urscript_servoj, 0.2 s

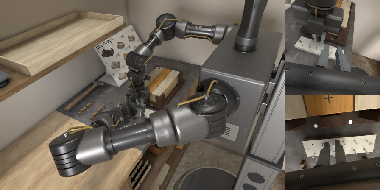R joints 97 -5 -116 84 -66 9 80, 506 -3 843, 1 -4 -100, -99 -16 0, 14. L joints 83 48 -114 123 -7 -2 -111, 446 70 913, 14 -86 -48, -99 -17 0, 18. Torso joints 705. Base. Camera -35 672 1589, 48 -62 -62, -83 -56 -9
servoj([1.6926, -0.0843, -2.0246, 1.4735, -1.1577, 0.1548, 1.4006]) # right
rq_move(224) # right
servoj([1.4466, 0.8361, -1.9835, 2.1437, -0.1300, -0.0383, -1.9326]) # left
rq_move(214) # left
set_torso([0.705])
set_base([0.000, 0.000, 0.0000])

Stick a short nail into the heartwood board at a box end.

servoj([1.6933, -0.0839, -2.0242, 1.4737, -1.1581, 0.1558, 1.4004]) # right
rq_move(255) # right
set_base([0.000, 0.000, 0.0002])
